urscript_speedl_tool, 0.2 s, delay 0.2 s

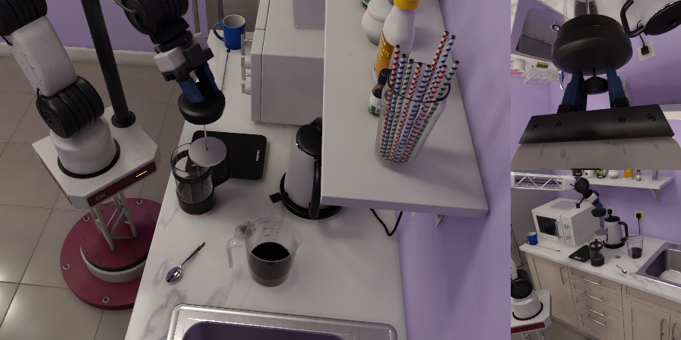R -105 667 760, 42 83 -36, 66 0 75, 31. Camera 1081, 0 77 64, 100 0 0

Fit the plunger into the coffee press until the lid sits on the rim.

speedl(in_tool([0.100, -0.011, 0.039, 0.00, 0.02, -0.04]), a=5)
rq_move(255)
